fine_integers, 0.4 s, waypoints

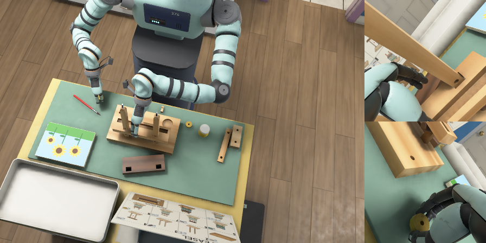R 400 -219 36, 1 -1 -100, 94 34 1, 21, tips 12 22 104, 20 55 106, 5 55 105. L 530 -10 142, -1 4 -100, -100 0 1, 74, tips 12 4 105, 20 -83 106, 6 -83 105. Base. Camera 999 161 1312, -41 -1 -91, -21 97 9
40018,-21939,3613,17953,25639,-27,2051,1233,2222,10413,2022,5529,10551,508,5537,10484,53018,-1011,14215,-22072,22003,531,7439,1238,436,10461,2000,-8261,10567,570,-8266,10530,0,0,0

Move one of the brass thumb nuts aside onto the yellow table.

39979,-22011,2937,17961,25648,-30,597,1445,3750,9955,1887,4676,10323,500,4825,10238,53032,-971,14193,-22104,22100,514,7465,1247,418,10465,1992,-8292,10564,565,-8286,10529,27,-34,-5
